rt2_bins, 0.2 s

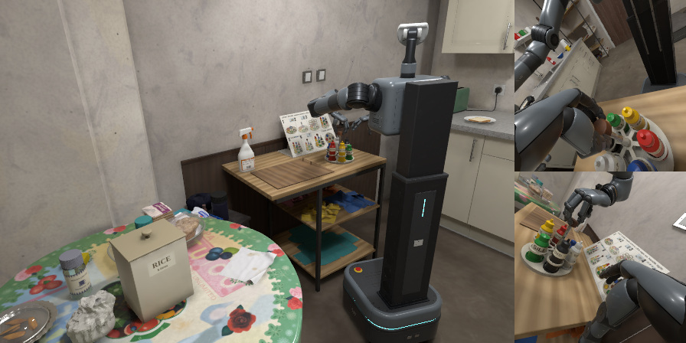R 706 -161 135, 7 28 -96, 26 92 29, 96, tips 17 -13 122, 29 106 123, 6 107 125, -18 107 121. L 578 62 184, 1 -2 -100, 62 79 0, 26, tips 17 -25 123, 25 -68 125, 6 -68 125, -14 -42 57. Base. Camera -1324 986 762, 91 -18 -37, -21 -98 -5

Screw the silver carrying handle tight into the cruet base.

0 128 128 128 128 128 128 1 128 128 128 128 128 128 128 128 128 128 128 128 129 127 128 128 128 64 225 128 128 128 128 128 128 128 128 128 128 128 128 128 128 128
